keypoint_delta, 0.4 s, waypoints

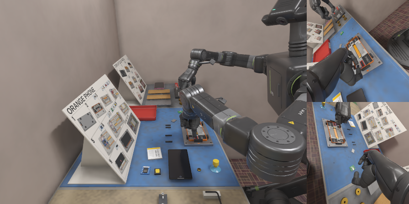R 176 363 1020, 0 100 0, -74 0 -68, 15, tips 18 26 106, 17 68 108, 7 44 74, -10 40 66, -21 39 59. L 144 437 700, 0 99 -11, -9 -11 -99, 4, tips 17 -33 106, 18 -59 108, 6 -45 63, -10 -42 56, -22 -42 51. Base. Camera 470, -2 37 93, 100 5 0

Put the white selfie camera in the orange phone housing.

R500500500504500503497500497t500500500i500500500m500500500r500501500l500500499 L490508527499500501497500492t500494497i501506497m500500500r500500500l500500500 B500500500
